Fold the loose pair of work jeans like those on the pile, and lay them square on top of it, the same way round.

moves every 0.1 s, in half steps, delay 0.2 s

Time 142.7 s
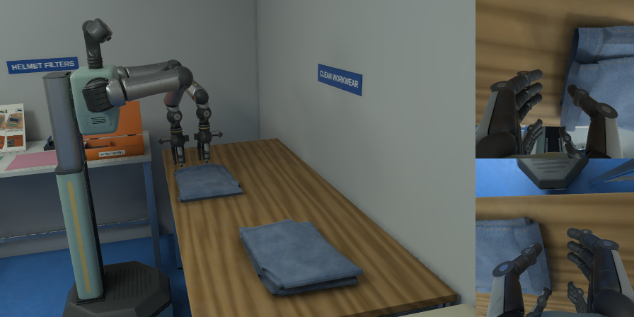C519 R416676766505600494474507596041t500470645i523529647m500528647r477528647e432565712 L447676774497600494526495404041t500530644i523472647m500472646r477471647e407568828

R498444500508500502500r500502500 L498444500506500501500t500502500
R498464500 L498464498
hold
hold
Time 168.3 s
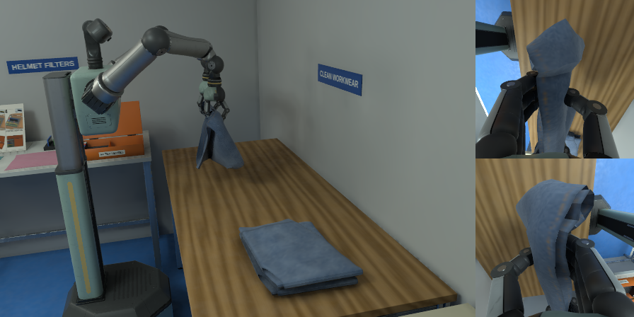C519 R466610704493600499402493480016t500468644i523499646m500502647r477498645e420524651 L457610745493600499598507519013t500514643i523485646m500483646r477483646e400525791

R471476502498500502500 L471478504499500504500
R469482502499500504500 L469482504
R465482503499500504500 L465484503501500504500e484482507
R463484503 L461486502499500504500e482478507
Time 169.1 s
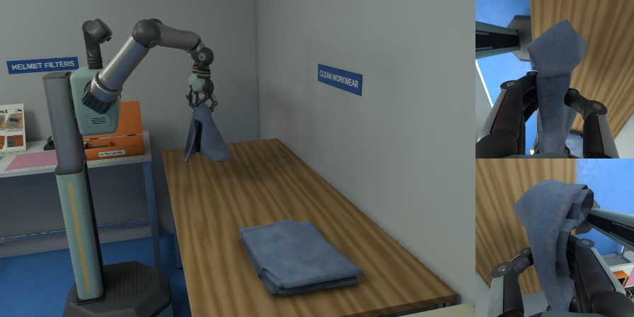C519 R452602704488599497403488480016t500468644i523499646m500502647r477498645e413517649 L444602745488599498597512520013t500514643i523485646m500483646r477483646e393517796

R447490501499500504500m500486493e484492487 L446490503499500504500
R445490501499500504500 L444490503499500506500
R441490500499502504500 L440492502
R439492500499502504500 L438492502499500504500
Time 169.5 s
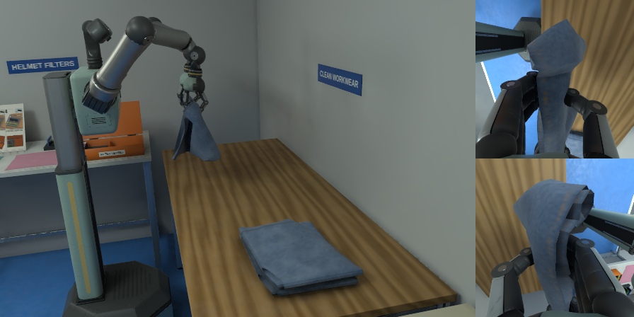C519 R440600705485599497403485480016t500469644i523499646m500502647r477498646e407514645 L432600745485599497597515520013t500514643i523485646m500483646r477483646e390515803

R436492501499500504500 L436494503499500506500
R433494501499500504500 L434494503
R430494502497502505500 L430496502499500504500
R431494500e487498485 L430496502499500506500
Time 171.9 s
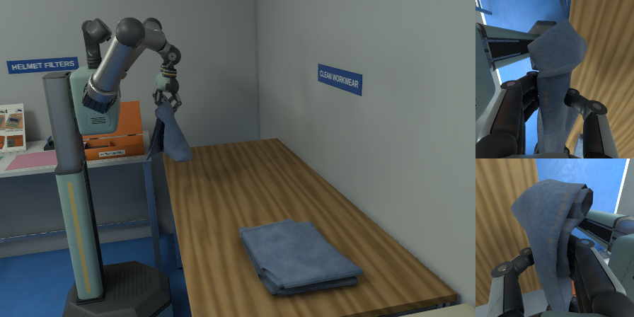C519 R414599704480598496404479481016t500469644i523499646m500502647r477498646e402515636 L406599745480598496596520519013t500514643i523486646m500483646r477483646e387516817

hold
hold
hold
hold
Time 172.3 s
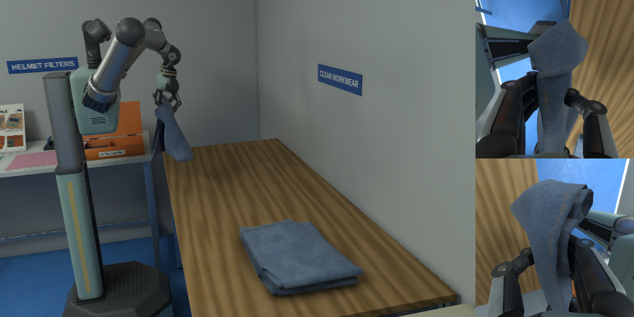C519 R414599704480598496404479481016t500469644i523499646m500502647r477498646e402515636 L406599745480598496596520519013t500514643i523486646m500483646r477483646e387516817

hold
hold
hold
hold
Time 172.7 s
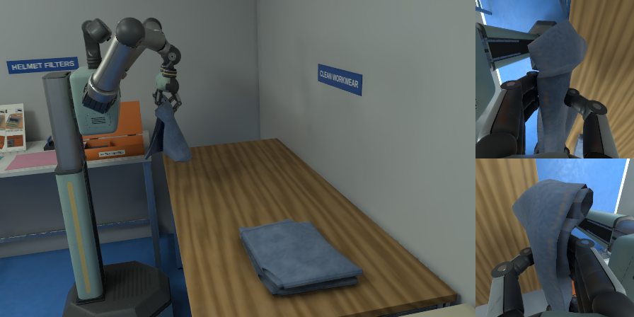C519 R414599704480598496404479481016t500469644i523499646m500502647r477498646e402515636 L406599745480598496596520519013t500514643i523486646m500483646r477483646e387516817

hold
hold
hold
hold
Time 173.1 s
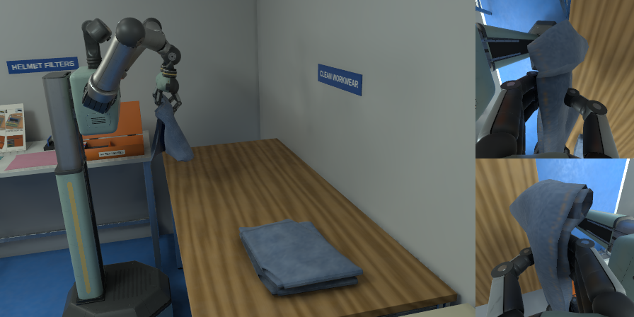C519 R414599704480598496404479481016t500469644i523499646m500502647r477498646e402515636 L406599745480598496596520519013t500514643i523486646m500483646r477483646e387516817

hold
hold
hold
hold
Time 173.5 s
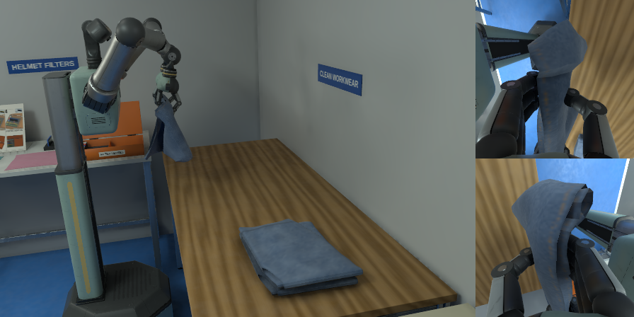C519 R414599704480598496404479481016t500469644i523499646m500502647r477498646e402515636 L406599745480598496596520519013t500514643i523486646m500483646r477483646e387516817

hold
hold
hold
hold
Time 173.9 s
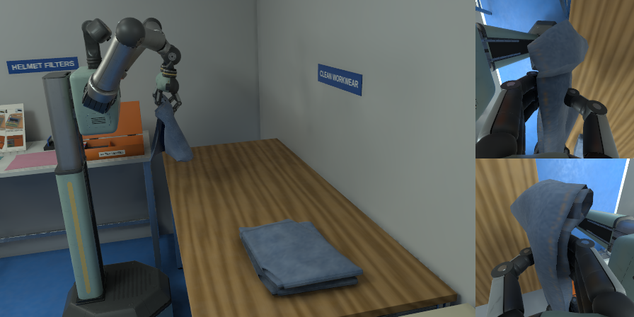C519 R414599704480598496404479481016t500469644i523499646m500502647r477498646e402515636 L406599745480598496596520519013t500514643i523486646m500483646r477483646e387516817

hold
hold
hold
hold
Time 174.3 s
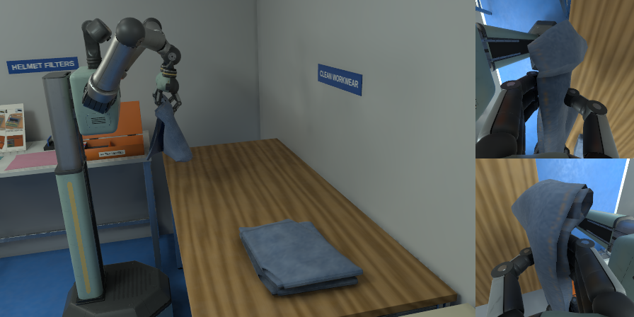C519 R414599704480598496404479481016t500469644i523499646m500502647r477498646e402515636 L406599745480598496596520519013t500514643i523486646m500483646r477483646e387516817

hold
hold
hold
hold
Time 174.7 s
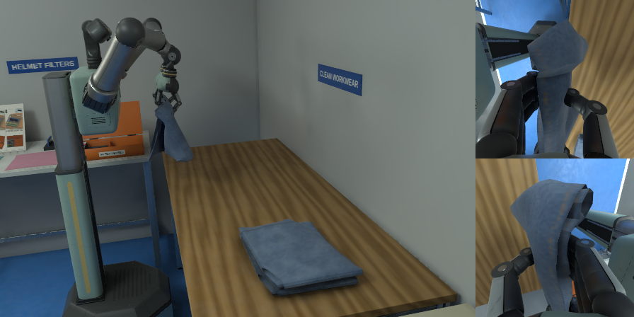C519 R414599704480598496404479481016t500469644i523499646m500502647r477498646e402515636 L406599745480598496596520519013t500514643i523486646m500483646r477483646e387516817

hold
hold
hold
hold
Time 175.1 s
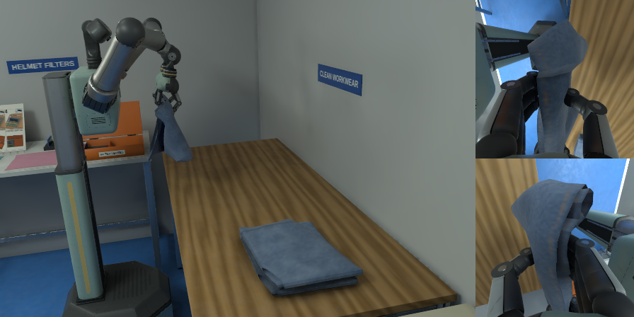C519 R414599704480598496404479481016t500469644i523499646m500502647r477498646e402515636 L406599745480598496596520519013t500514643i523486646m500483646r477483646e387516817

hold
hold
hold
hold
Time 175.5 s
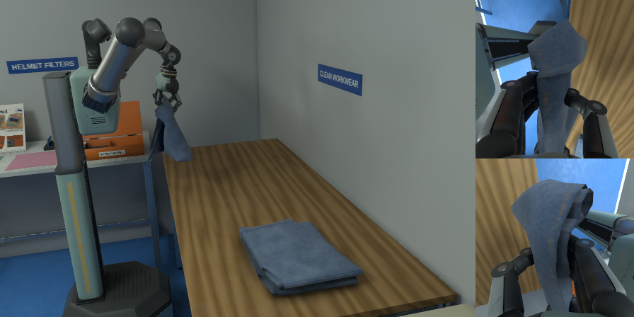C519 R414599704480598496404479481016t500469644i523499646m500502647r477498646e402515636 L406599745480598496596520519013t500514643i523486646m500483646r477483646e387516817

hold
B501497500
B502491500
B504485500
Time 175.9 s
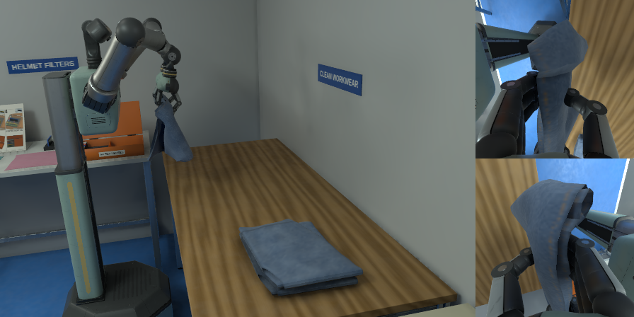C519 R414599704480598496404479481016t500469644i523499646m500502647r477498646e402515636 L406599745480598496596520519013t500514643i523486646m500483646r477483646e387516817

B505480500
B506475500
B508470500
B509466500
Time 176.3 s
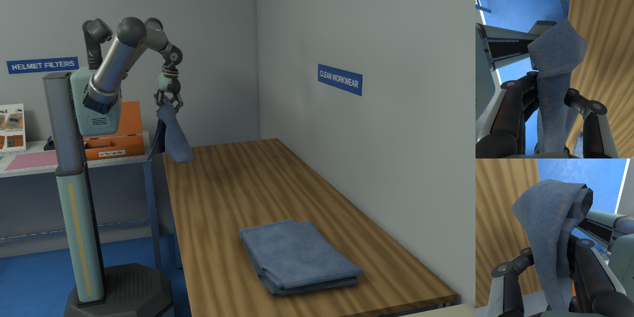C519 R418599697480598496404479481016t500469644i523499646m500502647r477498646e406515628 L410599737480598496596520519013t500514643i523486646m500483646r477483646e391516809

B510461500
B511457500
B512452500
B513448500
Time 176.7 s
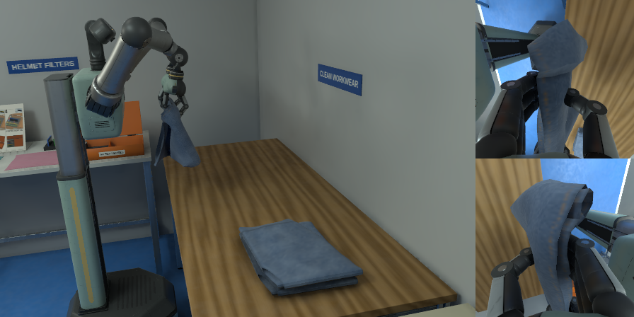C519 R425599684480598496404479481016t500469644i523499646m500502647r477498646e412515617 L416599724480598496596520519013t500514643i523486646m500483646r477483646e396516798

B514445500
B516442500
B516439500
B517435500
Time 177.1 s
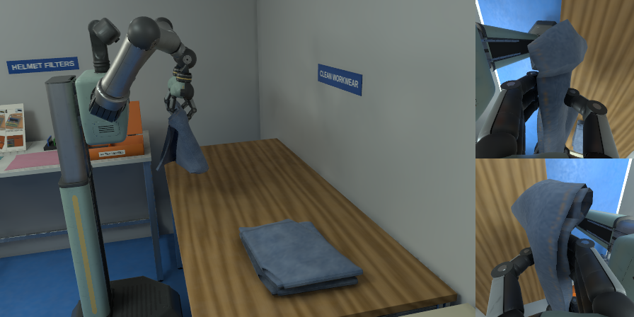C519 R435599662480598496404479481016t500469644i523499646m500502647r477498646e422515596 L427599703480598496596520519013t500514643i523486646m500483646r477483646e407516777

B517434500
B517433500
B517431500
B518430501
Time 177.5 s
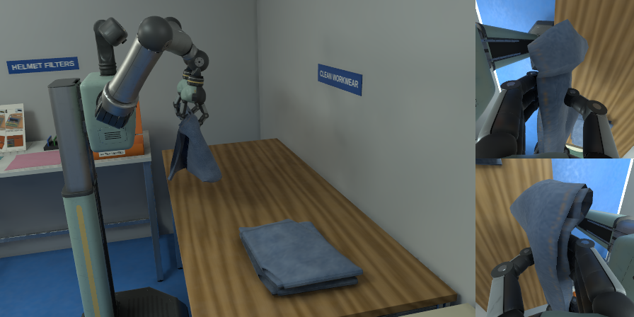C519 R449599636480598496404479481016t500469644i523499646m500502647r477498646e435515571 L440599676480598496596520519013t500514643i523486646m500483646r477483646e420516752

B518431500
B518430500
B518430500
B518431500
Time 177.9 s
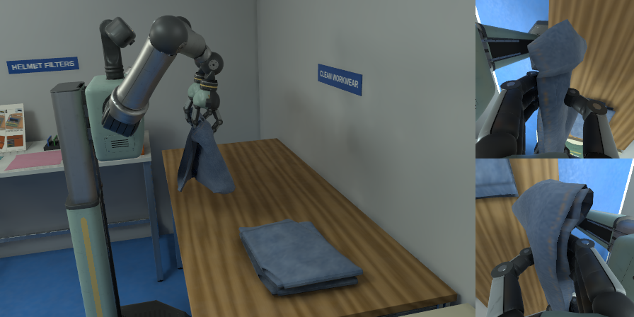C519 R462599608480598496404479481016t500469644i523499646m500502647r477498646e449515543 L454599648480598496596520519013t500514643i523486646m500483646r477483646e433516724

B517433500
B517435500
B517437500
B516438500
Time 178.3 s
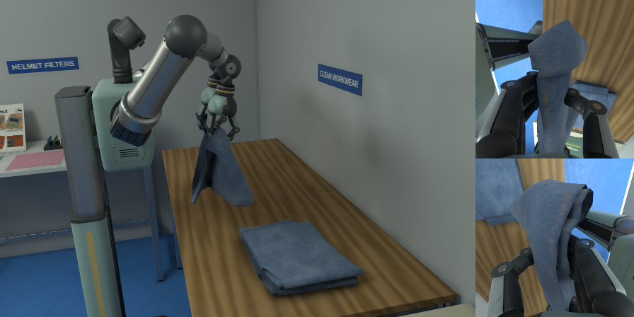C519 R477599580480598496404479481016t500469644i523499646m500502647r477498646e463515515 L468599620480598496596520520013t500514643i523486646m500483646r477483646e447516696

B515441501
B514445500
B513449500
B512452500
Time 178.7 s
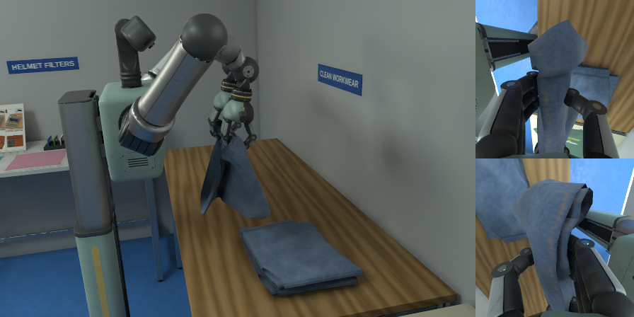C519 R489599556480598496404479480016t500469644i523499646m500502647r477498646e475515490 L481599596480598496596520520013t500514643i523486646m500483646r477483646e460516671

B511457500
B510461500
B509466500
B508470500
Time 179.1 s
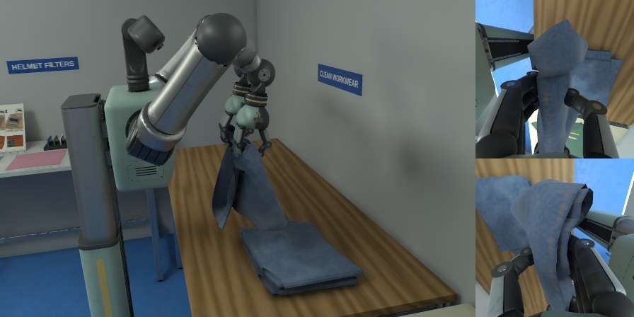C519 R499599535480598496404479481016t500469644i523499646m500502647r477498646e487514467 L491599576480598496596520520013t500514643i523486646m500483646r477483646e471516648

B507475500
B505480500
B503486500
B502492500
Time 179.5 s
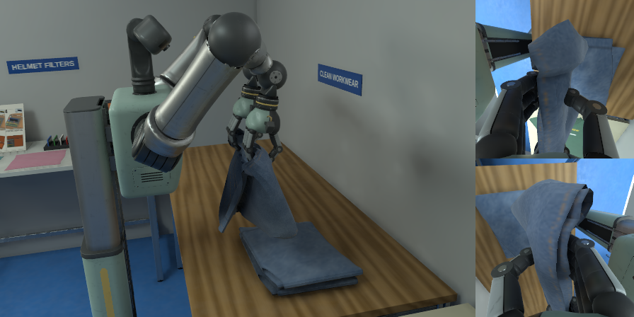C519 R504599525480598496404479480016t500469644i523499646m500502647r477498646e491514458 L496599566480598496596520520013t500514643i523486646m500483646r477483646e476516639

hold
hold
hold
L498498502
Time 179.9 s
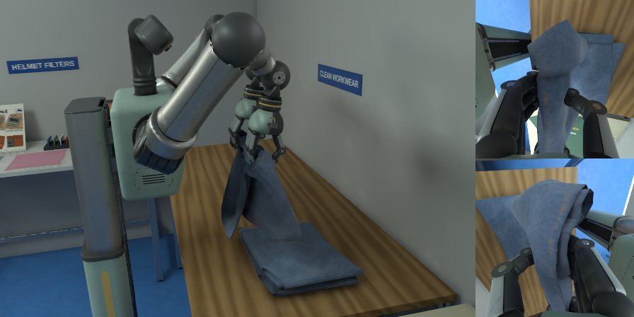C519 R505599523480598496404479480016t500469644i523499646m500502647r477498646e493514454 L497599563480598496596520520013t500514643i523486646m500483646r477483646e478516636

hold
hold
hold
hold
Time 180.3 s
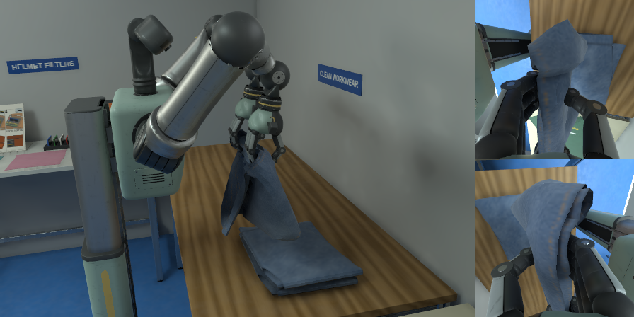C519 R505599523480598496404479480016t500469644i523499646m500502647r477498646e493515454 L497599564480598496596520520013t500514643i523486646m500483646r477483646e478516635

hold
R496498501500500500500
L498498502
R498498502
